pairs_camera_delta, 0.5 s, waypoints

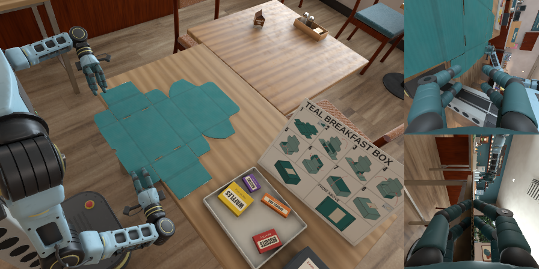R -224 140 988, -44 -75 49, 11 -59 -80, 0, tips 18 -6 131, 19 9 131, -19 8 132, -19 -6 131. L -400 -181 1091, 40 91 -5, 38 -22 -90, 35, tips 19 26 131, 19 -25 131, -19 -26 132, -19 25 131. Base. Camera 899, 11 -59 -80

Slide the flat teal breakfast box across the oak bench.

R: position x=-20 y=+11 z=-12 rotation rx=+0.0 ry=-0.1 rz=+0.0 thumb thumb_x=+0 thumb_y=+11 thumb_z=-5 index index_x=+0 index_y=-15 index_z=-8 middle middle_x=+0 middle_y=-18 middle_z=-9 ring ring_x=+0 ring_y=+16 ring_z=-9 | L: grip=+1 thumb thumb_x=+0 thumb_y=+0 thumb_z=+0 index index_x=+0 index_y=+0 index_z=+0 middle middle_x=+0 middle_y=+0 middle_z=+0 ring ring_x=+0 ring_y=-1 ring_z=+0
